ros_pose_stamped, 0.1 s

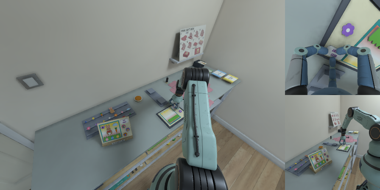R 407 -450 18, 0 0 -100, -1 100 0, 23, tips 0 -21 133, 17 10 133, -16 9 133. Base. Camera 38 164 769, 60 -41 -68, -56 -83 0
pose: {position: {x: 0.4072, y: -0.4499, z: 0.0176}, orientation: {x: 0.004, y: -1.000, z: 0.002, w: 0.000}}
gripper: {position: 0.0231}
thumb: {thumb_x: 0.0000, thumb_y: -0.0207, thumb_z: 0.1326}
index: {index_x: 0.0166, index_y: 0.0097, index_z: 0.1326}
middle: {middle_x: -0.0161, middle_y: 0.0094, middle_z: 0.1329}
base: {forward: 0.0000, left: 0.0000, turn_left: 0.000}

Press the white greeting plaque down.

gripper: {position: 0.0144}
thumb: {thumb_x: 0.0000, thumb_y: -0.0167, thumb_z: 0.1326}
index: {index_x: 0.0126, index_y: 0.0067, index_z: 0.1326}
middle: {middle_x: -0.0111, middle_y: 0.0064, middle_z: 0.1329}
base: {forward: 0.0000, left: -0.0001, turn_left: 0.000}
